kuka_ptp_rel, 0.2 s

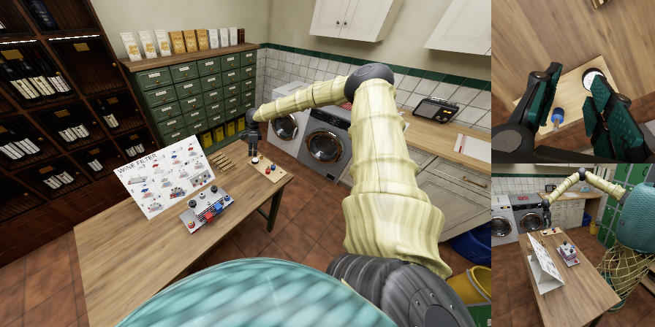R joints 113 42 39 88 112 58 -33, 819 -366 162, -1 0 -100, 90 -44 -1, 38. Torso joints 820. Base. Camera 126 -32 812, 66 -27 -70, -38 -92 0

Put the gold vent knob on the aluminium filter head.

PTP_REL {A1 -4.86, A2 0.59, A3 2.14, A4 -6.78, A5 0.21, A6 0.48, A7 -17.46}
